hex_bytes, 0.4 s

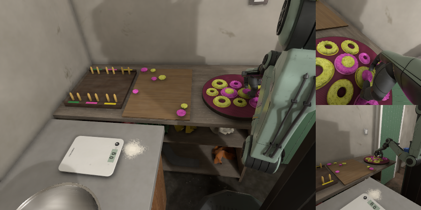R 387 610 756, 0 100 0, 9 0 100, 24, tips 22 27 129, 23 85 130, 8 54 76, -13 51 67. Base. Camera 642, -5 66 75, 100 8 0

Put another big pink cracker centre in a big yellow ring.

800800800800800800C027F57DC7FF7F48337FF7F37EE88B8017E6886800800800
